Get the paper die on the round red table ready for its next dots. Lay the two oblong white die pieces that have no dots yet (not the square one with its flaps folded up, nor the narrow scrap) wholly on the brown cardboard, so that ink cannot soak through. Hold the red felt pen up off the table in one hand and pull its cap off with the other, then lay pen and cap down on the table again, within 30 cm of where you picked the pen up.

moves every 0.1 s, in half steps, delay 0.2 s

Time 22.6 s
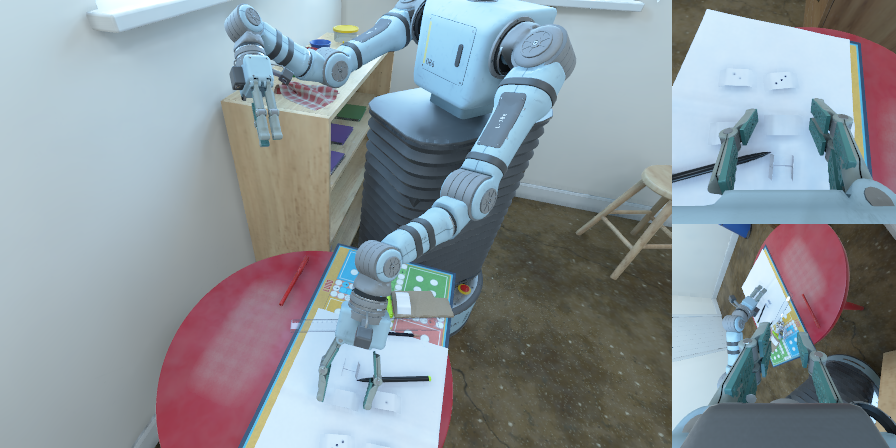C542 R464583407522572434453567557034e495570474 L506651307479576439402489519067e564599380

L500508500
L500504500
hold
hold
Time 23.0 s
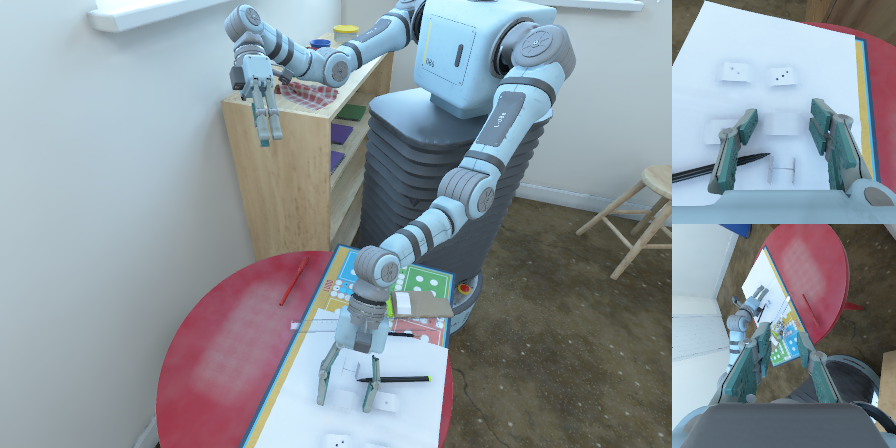C542 R464583407522572434453567557034e495570474 L506653306479576438402488518067e563598380

hold
L500500500
L500498500
L501498498
hold
L502498501
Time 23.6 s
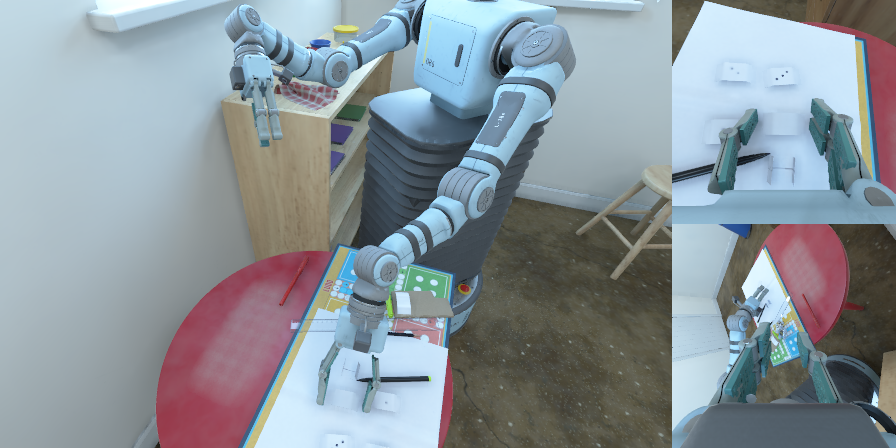C542 R464583407522572434453567557034e495570474 L506653306479576438402488518066e563598380

L502498501500500500469
hold
hold
hold
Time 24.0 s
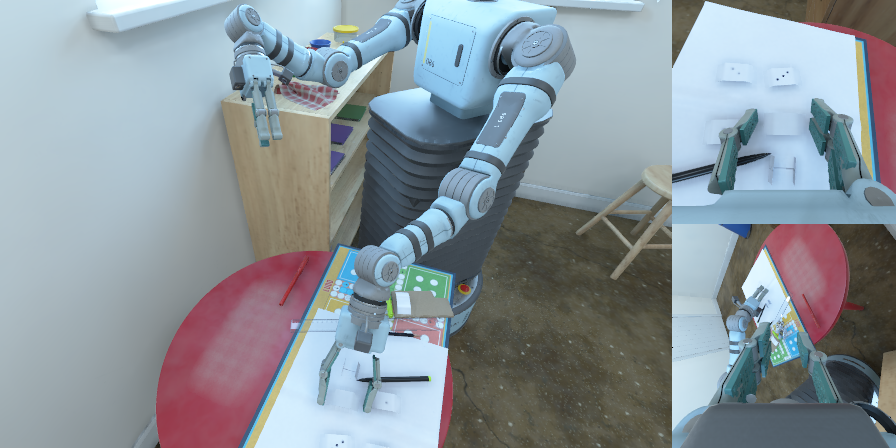C542 R464583407522572434453567557034e495570474 L506653306479576438402488518067e563599380

hold
L500502500
L500500500
L500486500
L500470500
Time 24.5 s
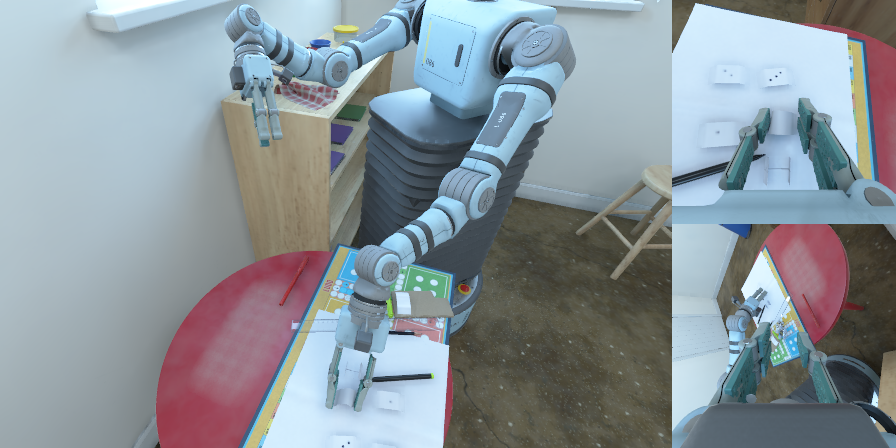C542 R464583407522572434453567557034e495570474 L506653306479576438402488518036e563599380

L500462500
L500462500
L500478500
L500492500
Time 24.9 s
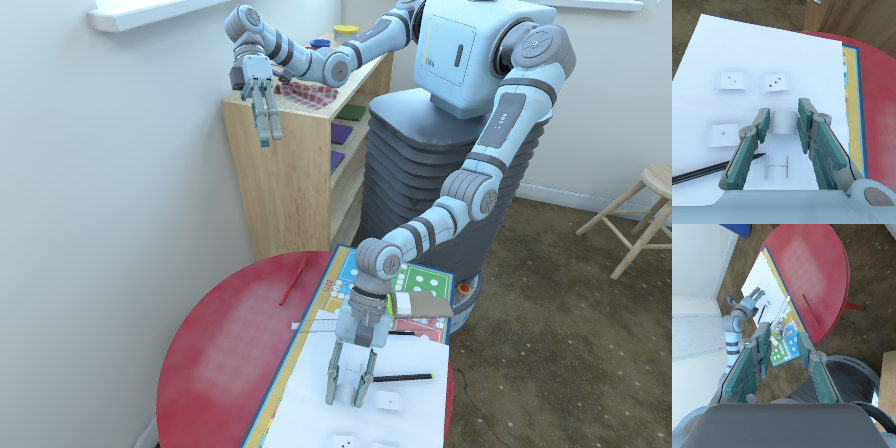C542 R464583407522572434453567557034e495570474 L506649306479576438402488518035e565599380

hold
hold
L511500513500498500500
L526498528500496500500
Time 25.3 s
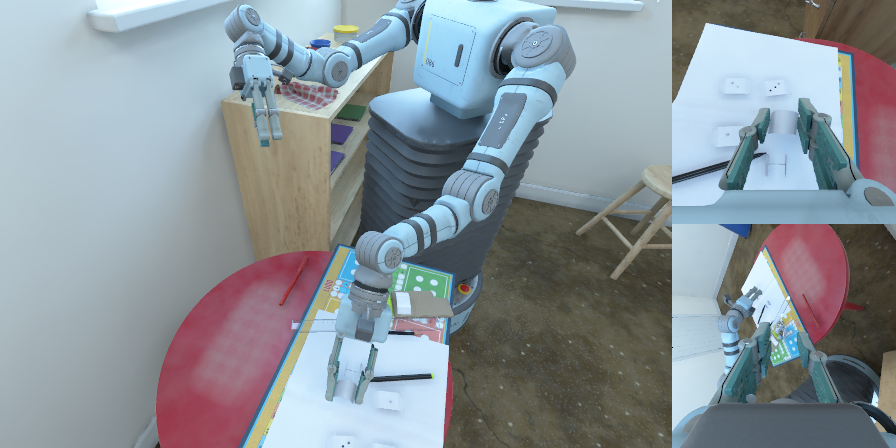C542 R464583407522572434453567557034e495570474 L506645306479576438402488518035e565599379

L546498545500494500500
L565500560500490500500
L575500572500488500500
L578500574501488498500
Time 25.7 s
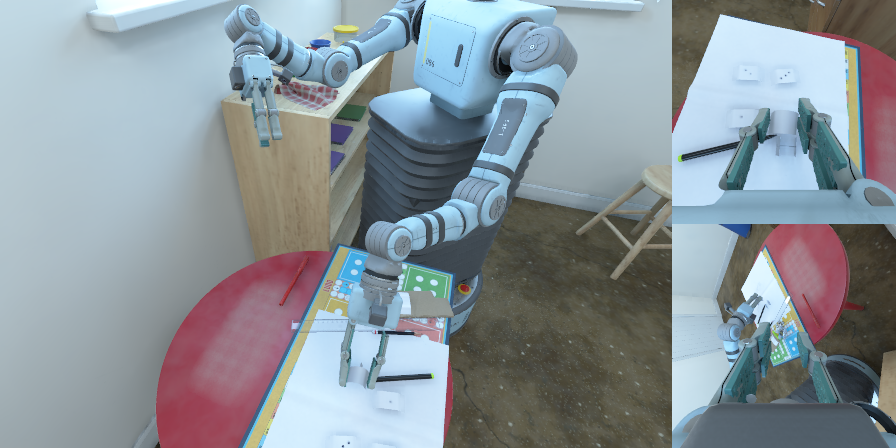C542 R464583407522572434453567557034e495570474 L511644312481576438402488516036e572605382

L578502574501488498500
L579502577501488498500
L577500576502488496500
L580500575502486496500
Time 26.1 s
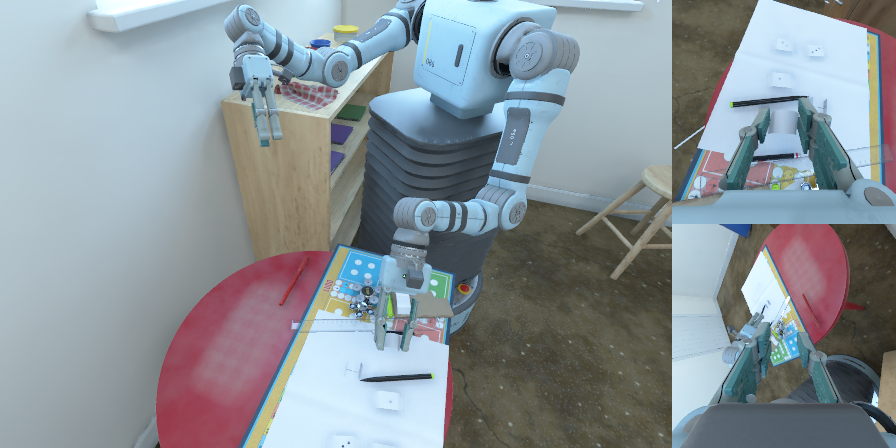C542 R464583407523572434453567557034e495570474 L530644330485575436401487507035e589615391

L578500574501486498500
L578502574501488498500
L564512562502490496500
L548522546502490496500
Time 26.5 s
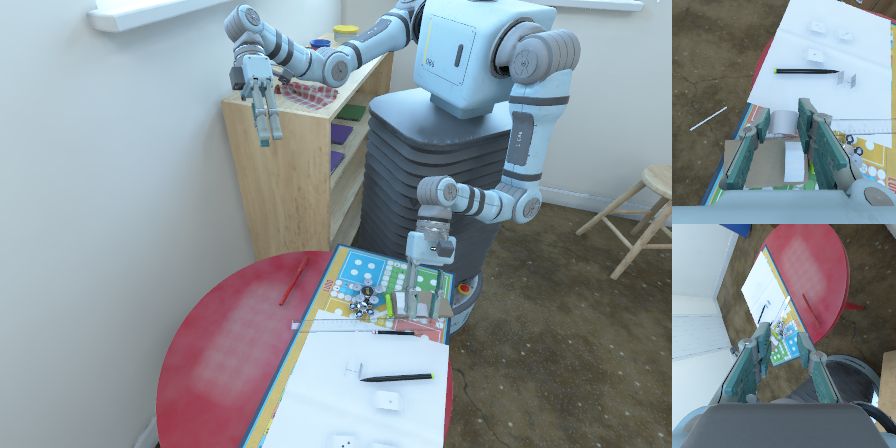C542 R464583407523572434453567557034e495570474 L544643345490575435401487500035e603620402

L529530527
L510532510
L502522501
hold
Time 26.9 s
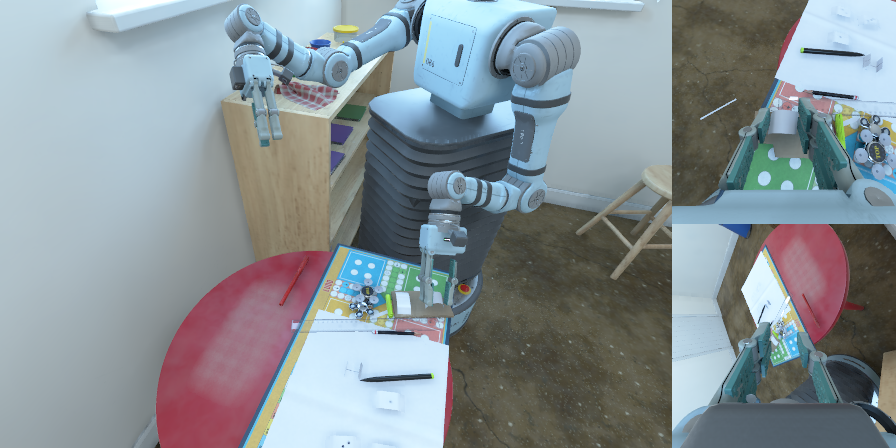C542 R464583407522572434453567557034e495570474 L555647355494576435401488494035e612621413

hold
hold
L499502502
L499504502
L500506500
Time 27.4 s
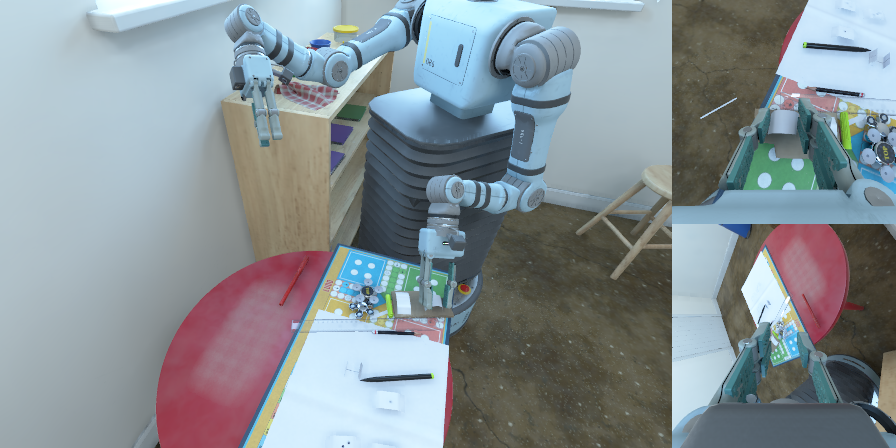C542 R464583407522572434453567557034e495570474 L555650355495576435401488494035e612621414

L502506501500502500509
hold
hold
hold
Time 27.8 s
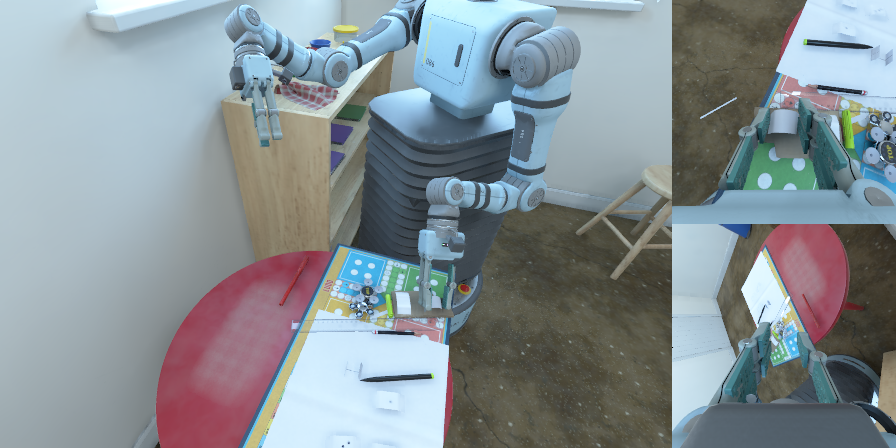C542 R464583407522572434453567557034e495570474 L555651355495576435401489495040e612621415

L500500500500500500509
hold
hold
hold
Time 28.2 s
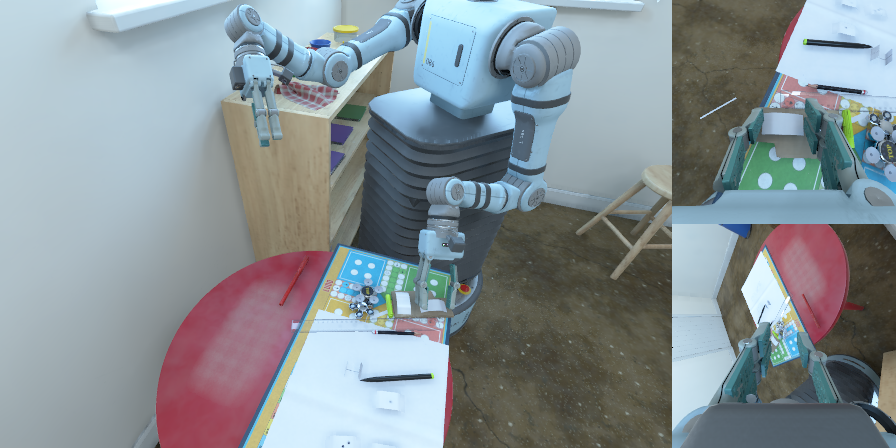C542 R464583407522572434453567557034e495570474 L555651355495576435401488495054e612621415

L500498500500500500513
hold
hold
hold
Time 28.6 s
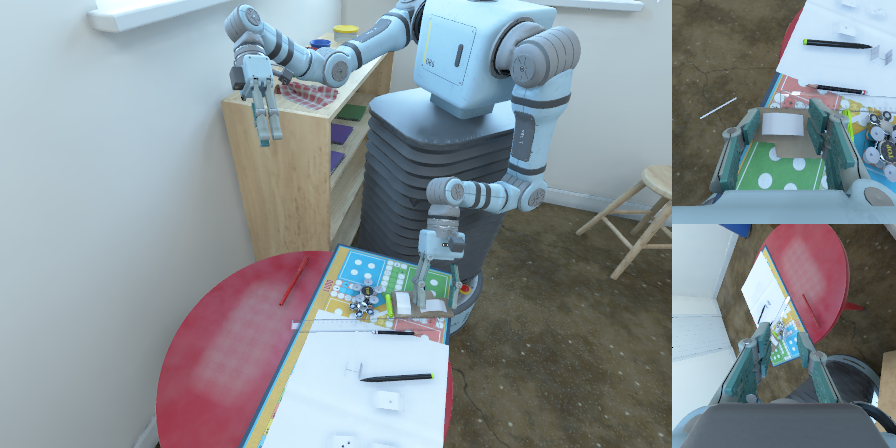C542 R464583407522572434453567557034e495570474 L555651355495576435401488495067e612621415

L500498500
L500486500
L495472502500500500460
L469464511505504498500
L443466522513510498500
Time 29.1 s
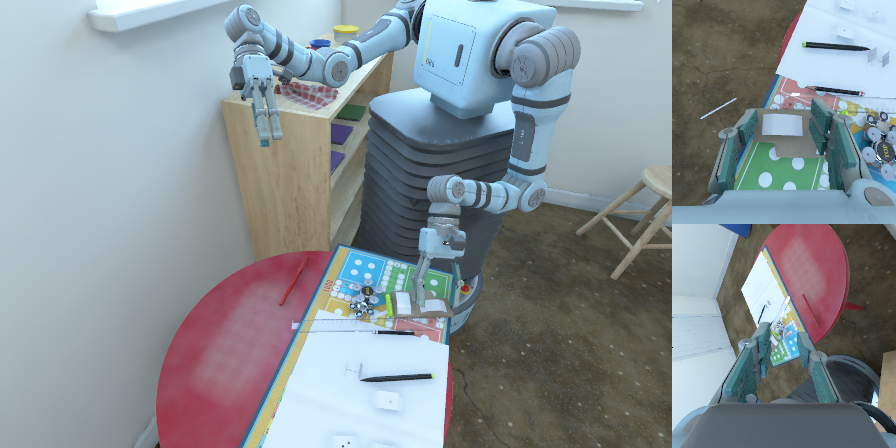C542 R464583407522572434453567557034e495570474 L555649355494576435401488495067e612621414

L419480532518512496500
L406496536521514495500
L402502538522516496500
L404502539522518496500
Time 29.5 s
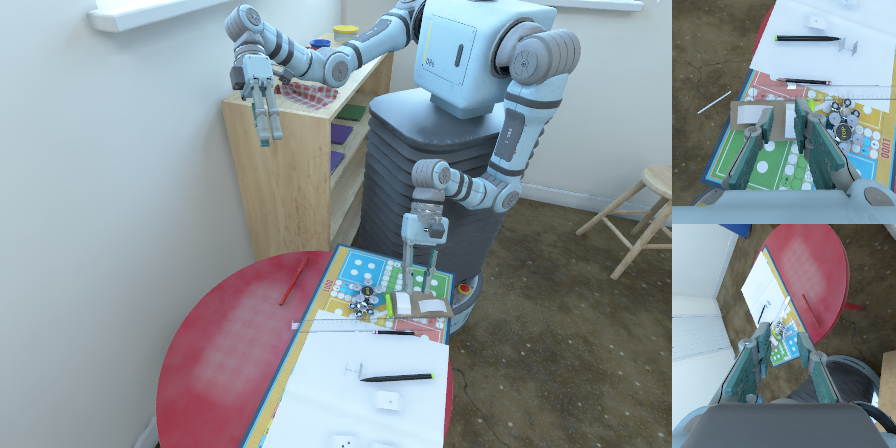C542 R464583407522572434453567557034e495570474 L544643359492581442400490500027e598622415

L402502538522518496500
L404502539522516496500
L401502540524516497500
L404502539523516499500
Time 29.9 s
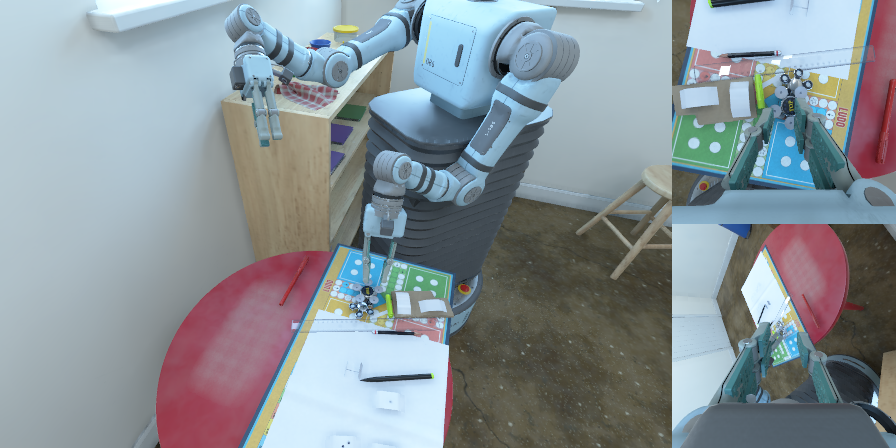C542 R464583407522572434453567557034e495571474 L523644367490590457401494510027e576619417

L404502539523518499500
L402502538523518499500
L408500537523516499500
L413500535521514500500
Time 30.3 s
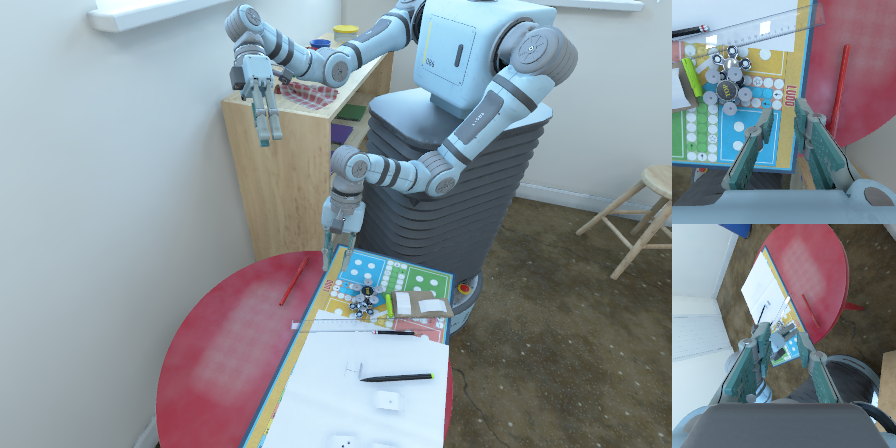C542 R464583407522572434453567557034e495571474 L501645376490596475402495521027e558610415

L434500526515510501500
L459500517511506501500
L480500507
L495500502503502504500
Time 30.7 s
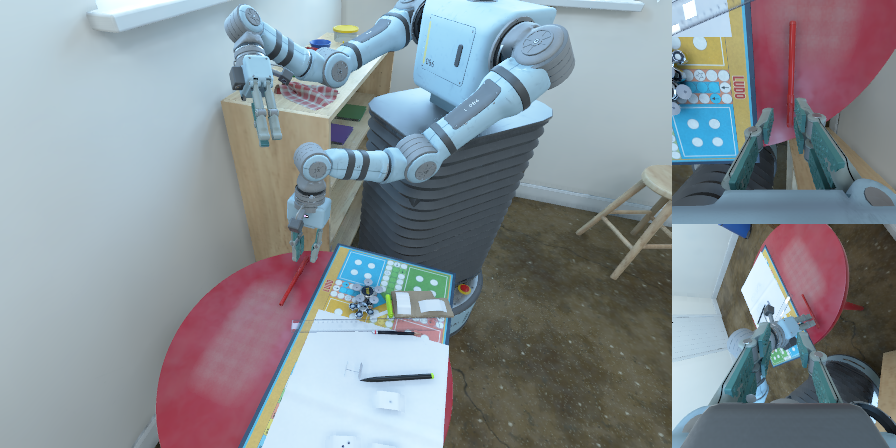C542 R464583407522572434453567557034e495571474 L482645383491599490405495530027e544597410

hold
hold
L501514503500500500496
L503530506
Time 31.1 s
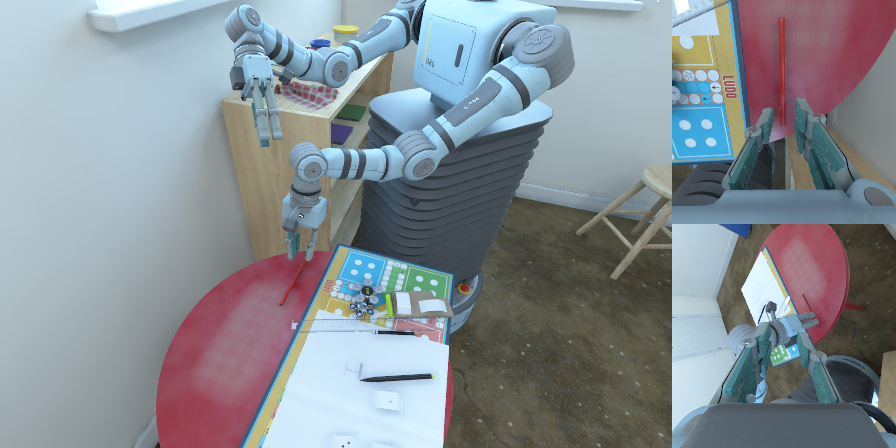C542 R464583407522572434453567557034e495570474 L481645384490599492405493532027e542595409

L502542508
L502544508499498502500
L502534505
L501522503
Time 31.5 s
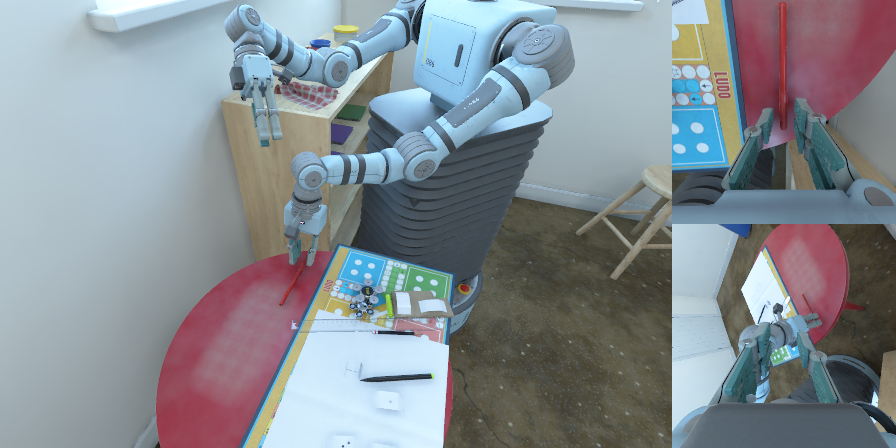C542 R464583407522572434453567557034e495570474 L481652385491599492405494532027e543596409

hold
hold
L500506500502500501477
hold
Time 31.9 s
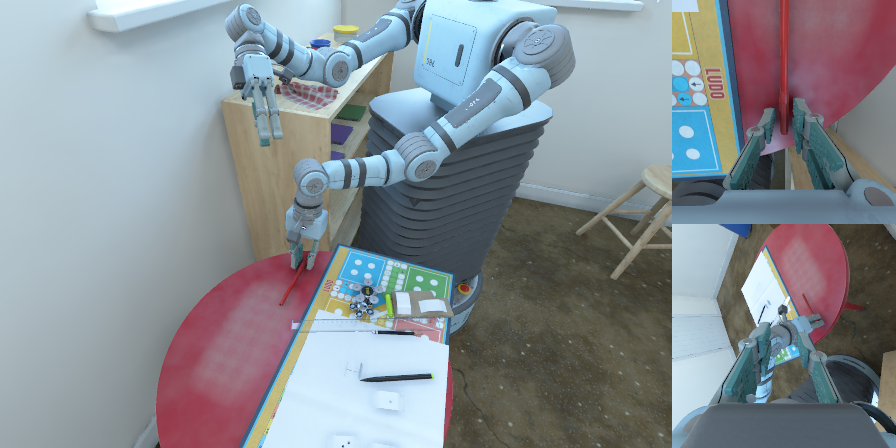C542 R464583407522572434453567557034e495570474 L481655385490599492405493531022e543597410

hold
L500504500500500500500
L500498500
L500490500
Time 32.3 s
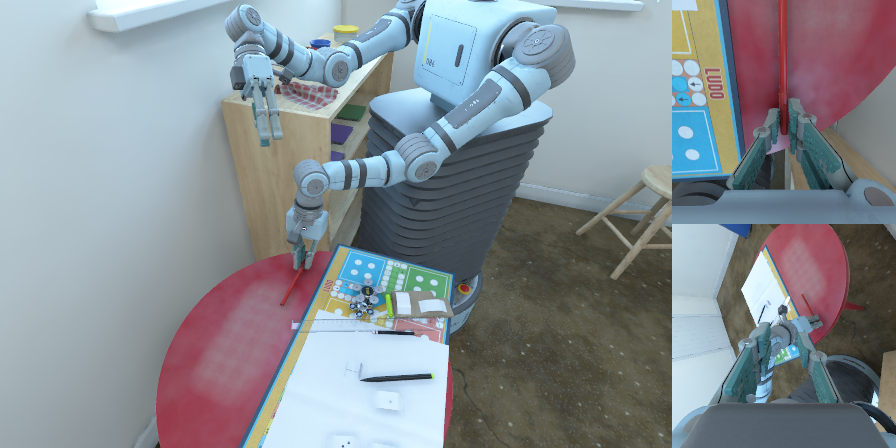C542 R464583407522572434453567557034e495570474 L481655385490599492405493531011e544597410

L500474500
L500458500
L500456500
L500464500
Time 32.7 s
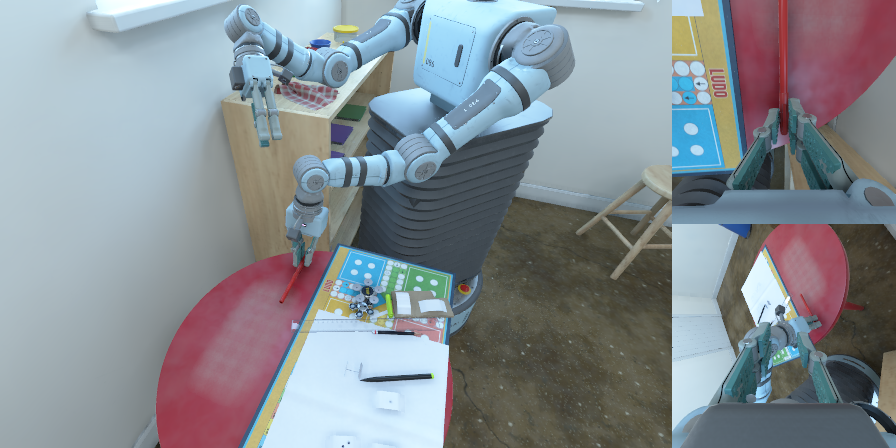C542 R464583407522572434453567557034e495570474 L481652385489599492405492531011e544597410

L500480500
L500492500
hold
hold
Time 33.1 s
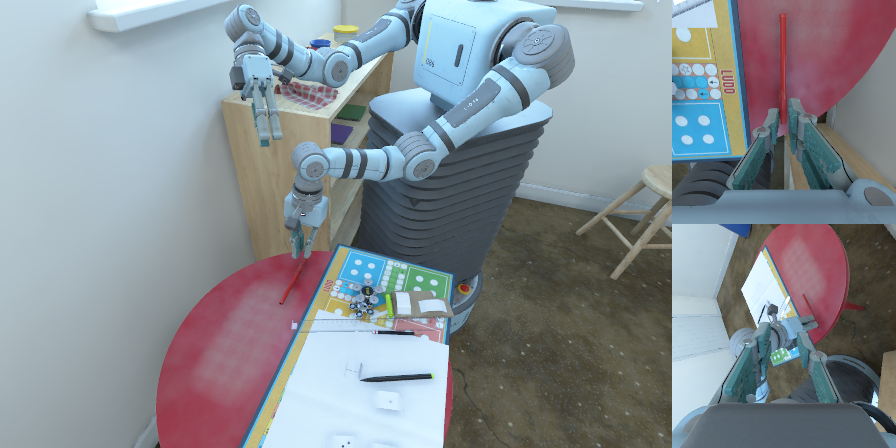C542 R464583407522572434453567557034e495570474 L481645385490599492405493531011e543596410

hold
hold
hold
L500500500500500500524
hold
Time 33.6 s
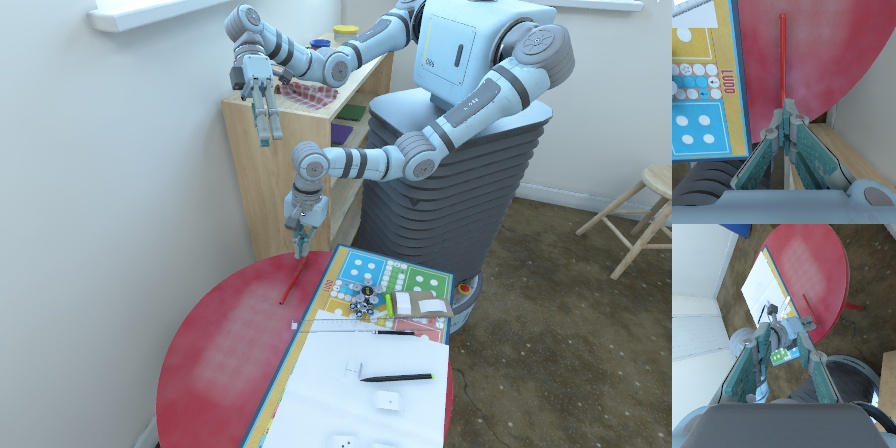C542 R464583407522572434453567557034e495570474 L481645385490599492405493531000e543596410

hold
hold
hold
hold
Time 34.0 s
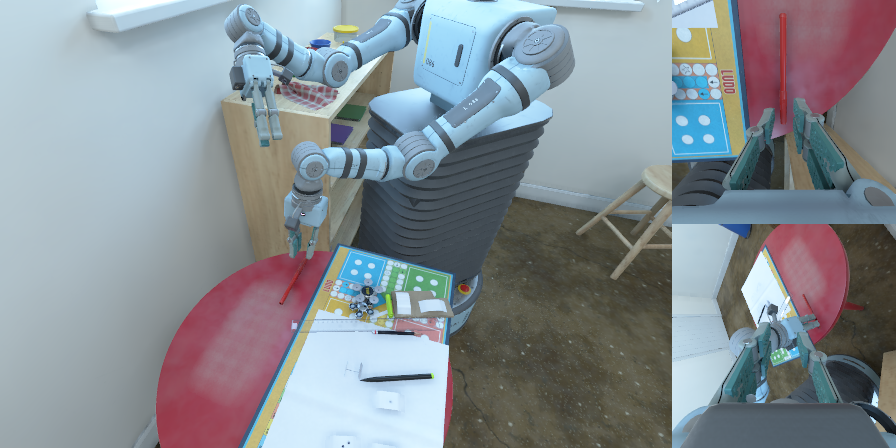C542 R464583407522572434453567557034e495570474 L481645385490599492405493531024e543596410

L500502500
L500508500502500496500
L500518500506502494500
L497530501508504489500
L497538501509504487500
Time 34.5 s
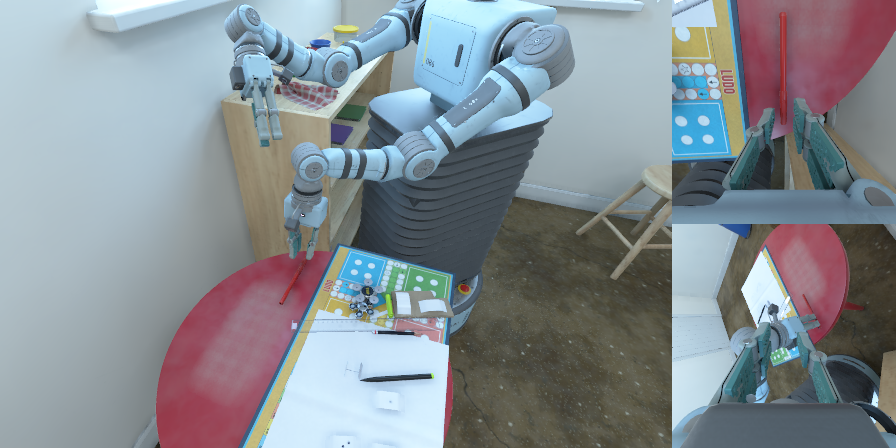C542 R464583407522572434453567557034e495570474 L481646385491599493405494531024e542596410

L498532499
L500526500503500499500
L500518500
L500512500
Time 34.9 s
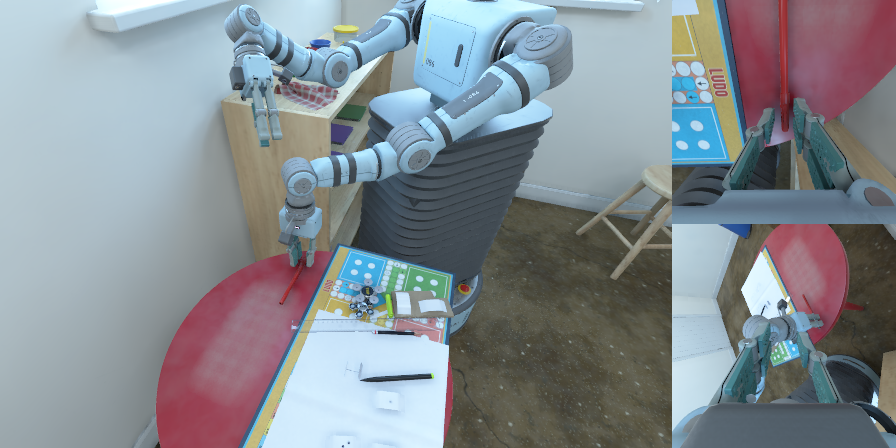C542 R464583407522572434453567557034e495571474 L481653385499600498406499533024e538588405

hold
hold
hold
L500504500500500500476
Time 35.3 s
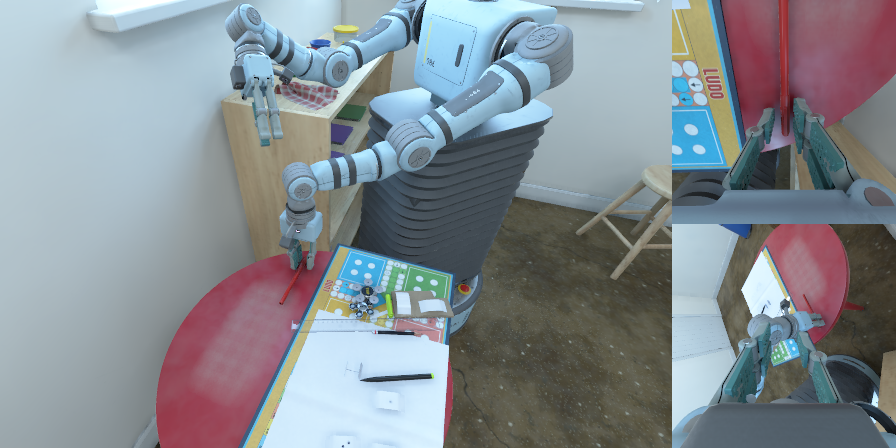C542 R464583407522572434453567557034e495570474 L481655385499600499406499533024e538587404

hold
hold
hold
L498500499
L498492499
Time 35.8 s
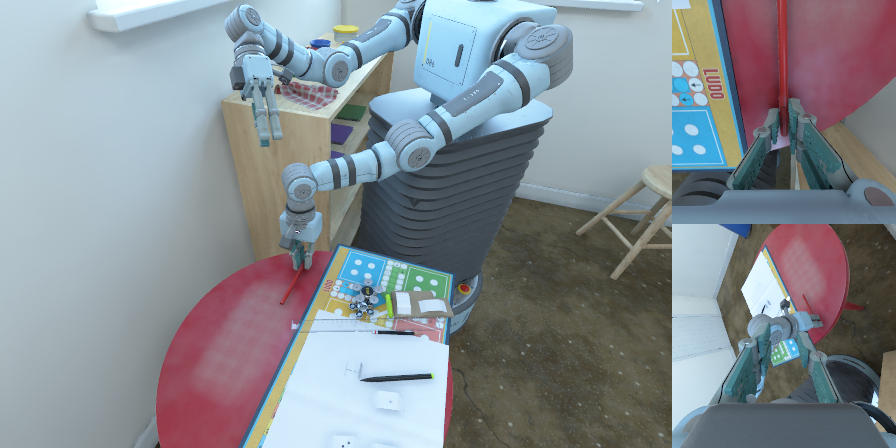C542 R464583407522572434453567557034e495570474 L481656385499600499406499533011e538587404

L500480500
L501466503
L502458501
L502462501
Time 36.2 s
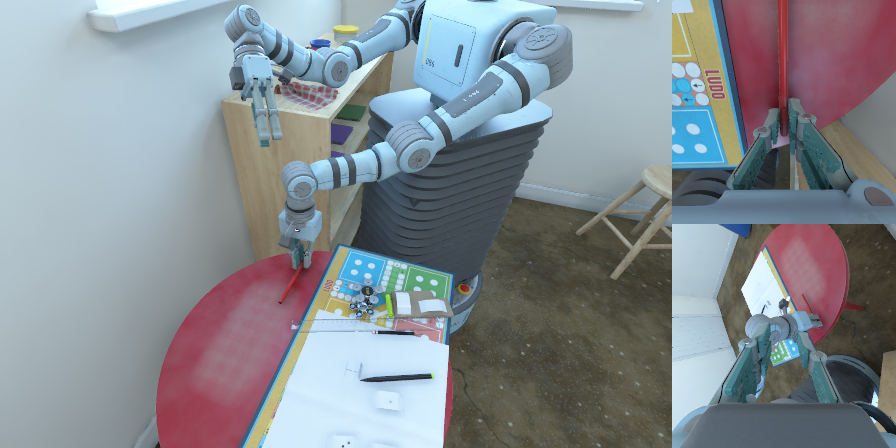C542 R464583407522572434453567557034e495570474 L480654385498600499406499533010e538588405

L500472500
L500486500
hold
hold
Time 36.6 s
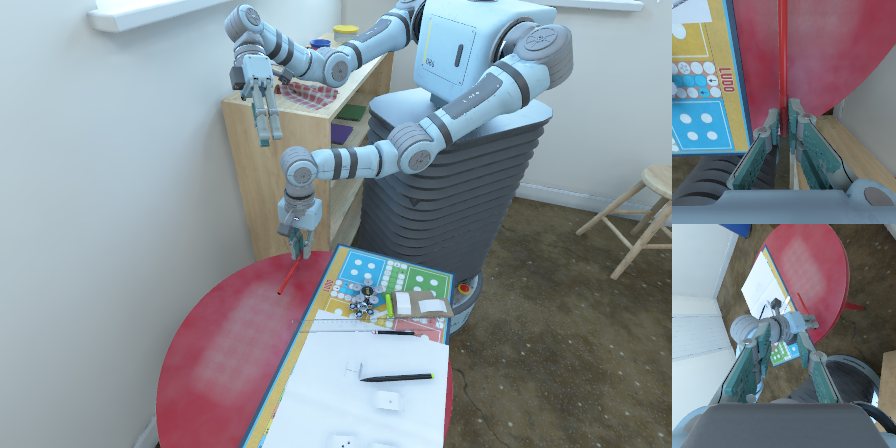C542 R464583407522572434453567557034e495570474 L481646385498600499406499533010e538589406

L502494505503502504500
L503488511506506510500
L506482519510510515500
L506476526515514519500
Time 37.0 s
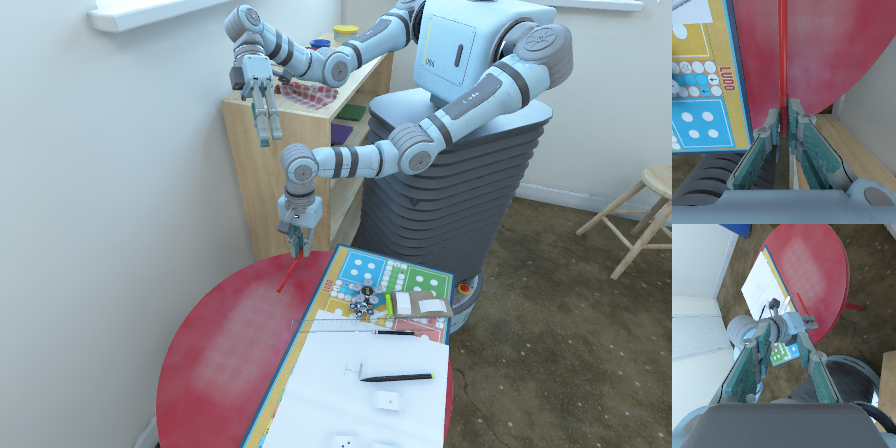C542 R464583407522572434453567557034e495570474 L481645386496600500406496534010e539589406

L508472532517516523500
L509470534521518525500
L509470534521518525500
L509468534521518525500
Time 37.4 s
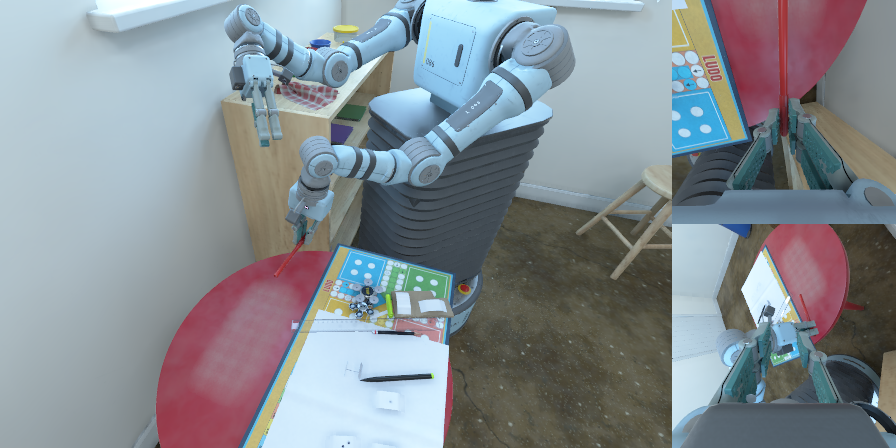C542 R464583407522572434453567557034e495570474 L482639392481598511412478542010e545598408

L509468534521518525500
R500502500 L509468534520518527500
R500514500 L509468534520518527500
R500530500502500501500 L509468534520520527500
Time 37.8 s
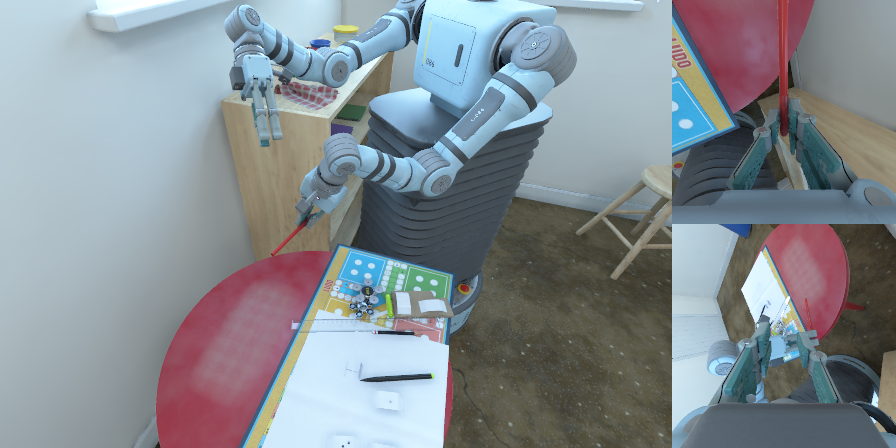C542 R464583407522572434453567557034e495570474 L484632399465590527424456548010e552605407

R499556497503498504500 L509468534521520525500
R498580495504498505500 L509468534521518525500
R497592496506498506500 L510468533521518525500
R497588496506498506500 L509470530519516524500
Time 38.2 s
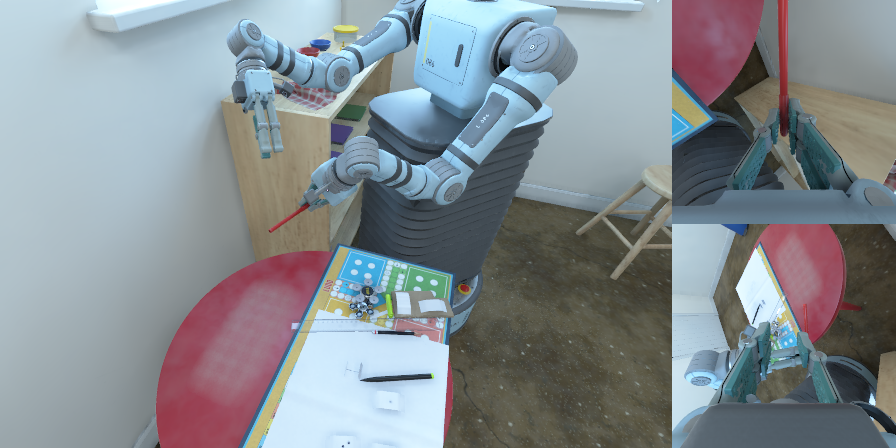C542 R463590406522572435452566558034e496574474 L485626405455579542439438550010e559609405

R499566497 L506476523515512519500
R500544500503500504500 L505484516511508513500
R500522500 L502492508505506507500
hold
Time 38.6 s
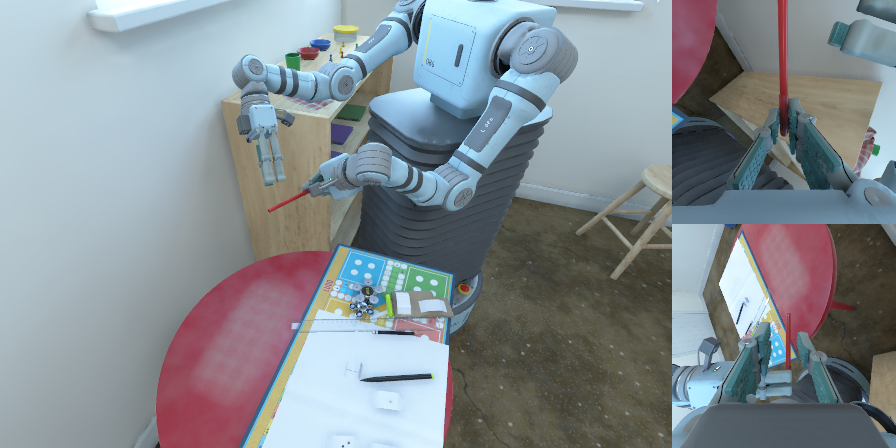C542 R463609406521575438450563559034e499579475 L487620412448564557457423547010e564611403

hold
hold
R502510492500500500496
R504520484
R509528475
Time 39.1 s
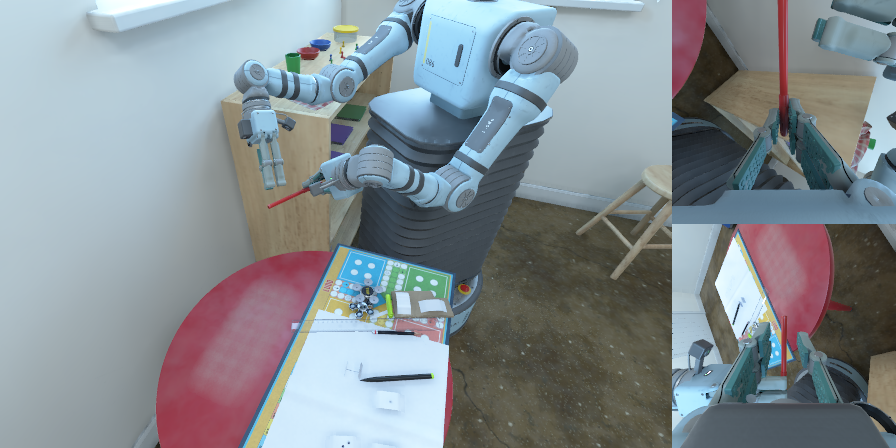C542 R463611405520576438449562559034e499580475 L487619412447562558460421547010e565612402

R511534472
R509530475
R505522482
R500510491
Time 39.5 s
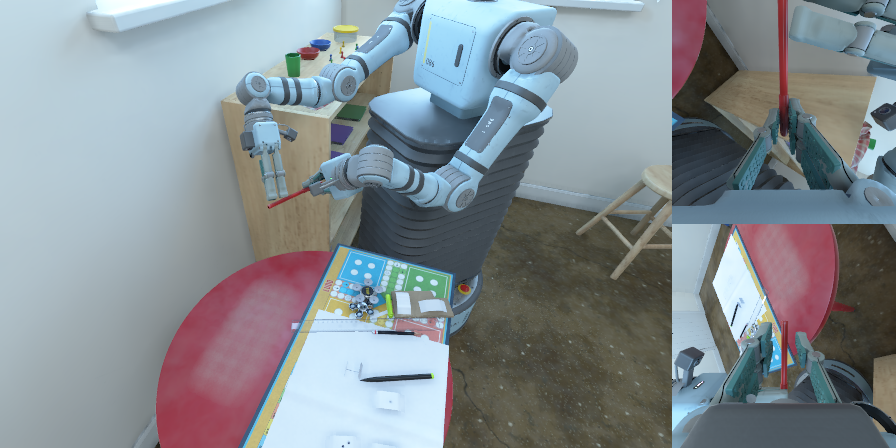C542 R465616401521576438449562559030e500579472 L487619412447562558460421547010e565612402

R500502496500500500500
R500500500
hold
hold
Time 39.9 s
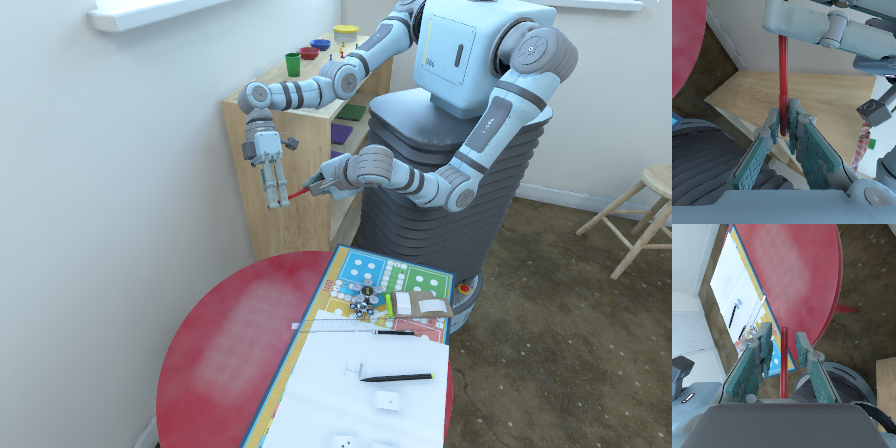C542 R465619398521576438449562559030e500577471 L487619412447562558460421547010e565612402

R500500500500500500470
hold
hold
hold
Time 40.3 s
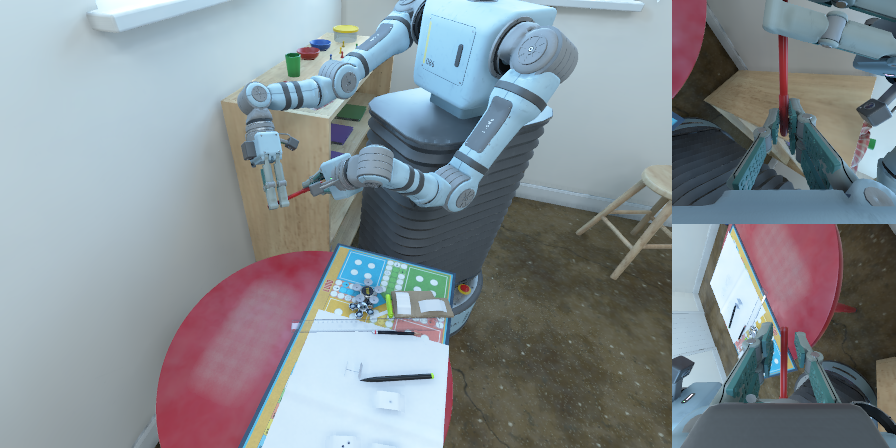C542 R465619398521576438449562559022e500577471 L487619412447562558460421547010e565612402

hold
hold
L504498505
L511500508
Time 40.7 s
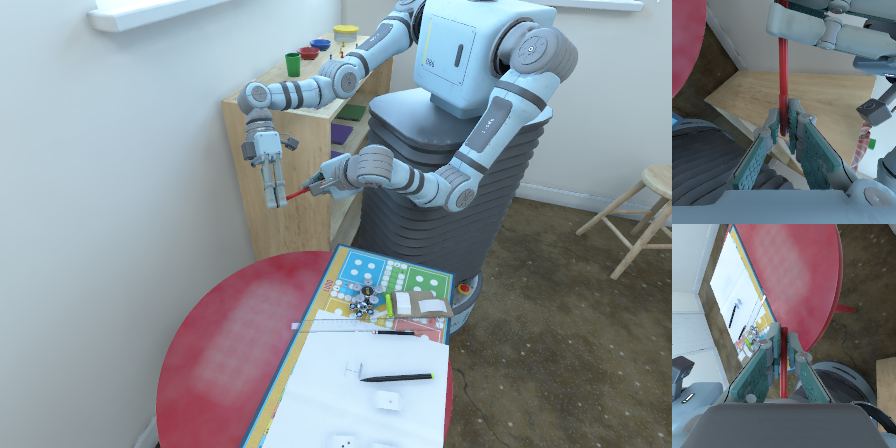C542 R465619398521576438449562559008e500577471 L487619412447562558460421547010e565612402

L517500514
L522500519
L528498524
L539500533
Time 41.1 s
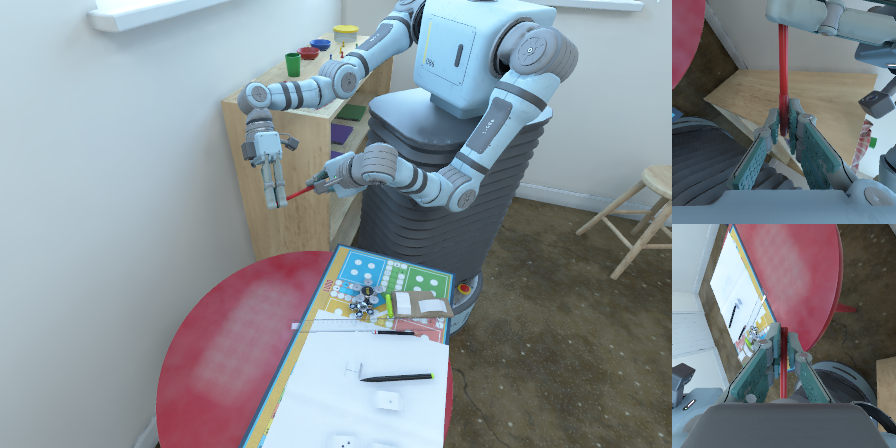C542 R465620398521576438449562559008e500577471 L489619414447562558460421547010e567613404

L540500535
L532500529
L520500518
hold
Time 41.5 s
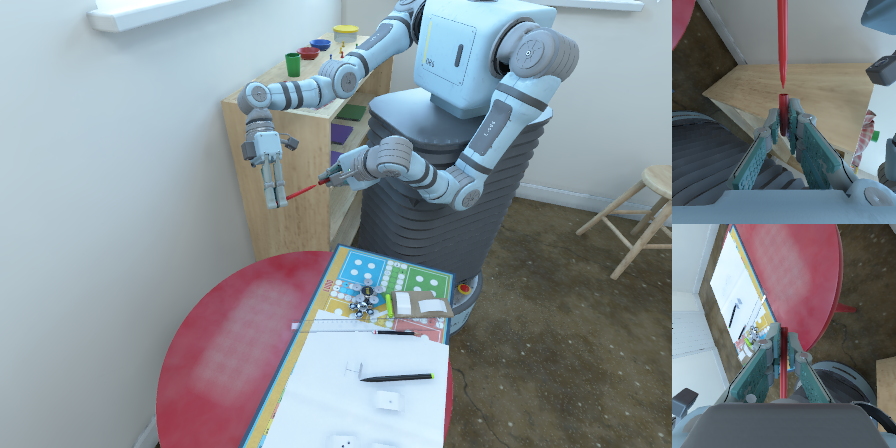C542 R465619398521576438449562559008e500577471 L496619420446562557460421547010e572617410

hold
L500500500
hold
L504504493499498497500
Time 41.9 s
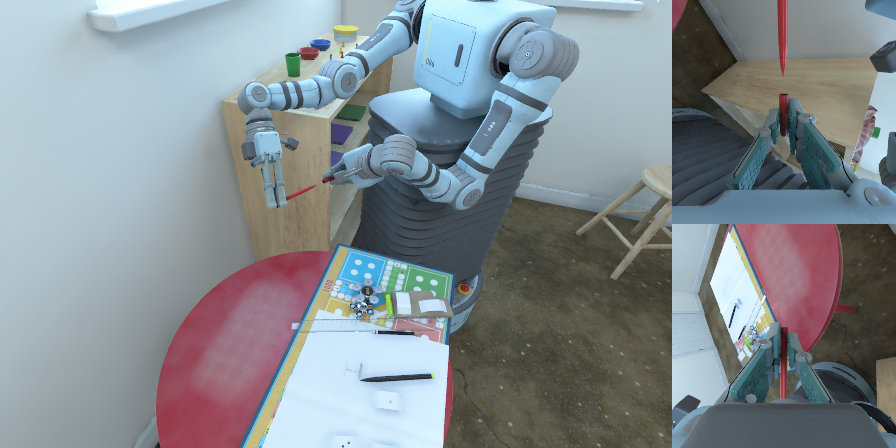C542 R465619398521576438449562559008e500577471 L499619422447562558460421547010e573617411

L507510479497494494500
L512520457492490489500
L517532434486484483500
L516540420483480477500
L503544418482478474500
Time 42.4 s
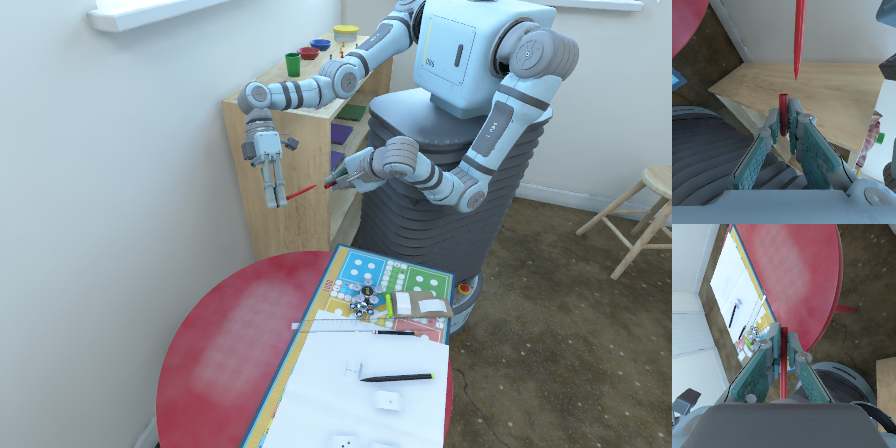C542 R465619398521576438449562559008e500577471 L500620419448564556456424547010e575617408

L485544426481478476500
L467542435479476475500
L452538442479476475500
L440538447479476475500
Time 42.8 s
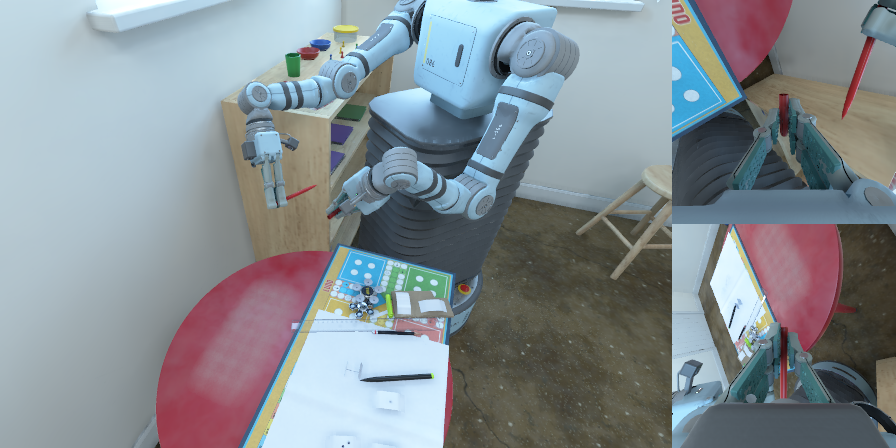C542 R465619398521576438449562559008e500577471 L501630401454580539435440547010e574615400

L435536452479476475500
L433534452479478475500
L433536452478478477500
L434538453477478479500
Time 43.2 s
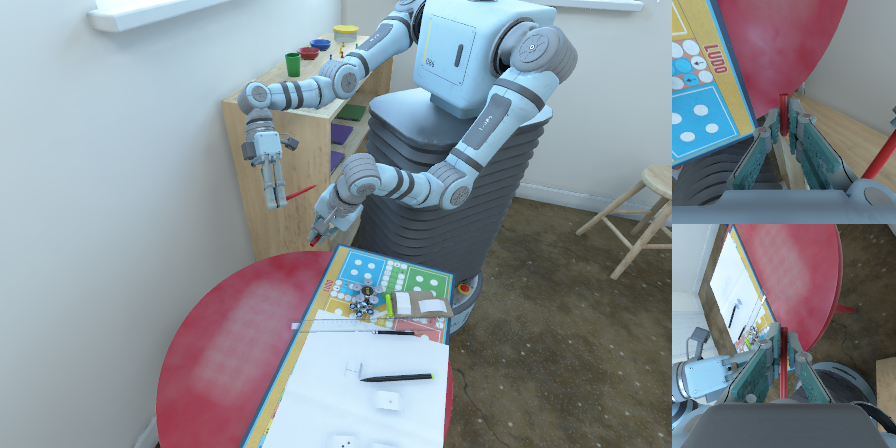C542 R465619398521576438449562559008e500577471 L489639389466591522418460541010e559608401

L448540465482482483500
L471546482
L489542494495498502500
L496530498
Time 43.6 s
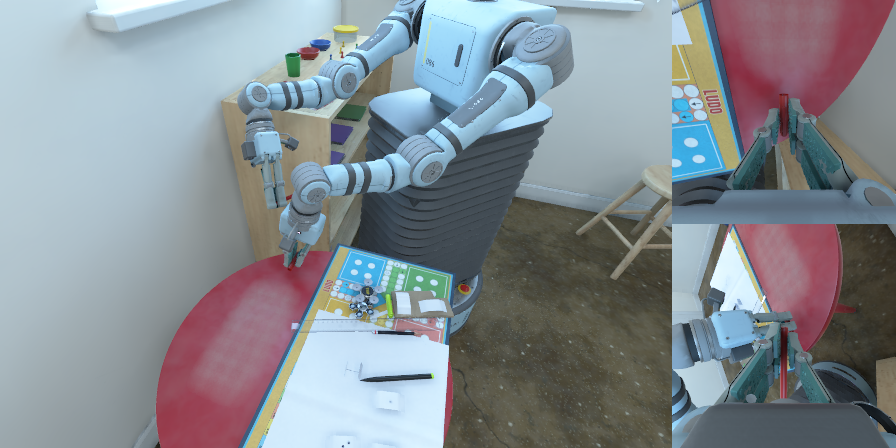C542 R465619398521576438449562559008e500577471 L477647380480598508408479533010e542591399

L499514502
L499504502
hold
L500500500
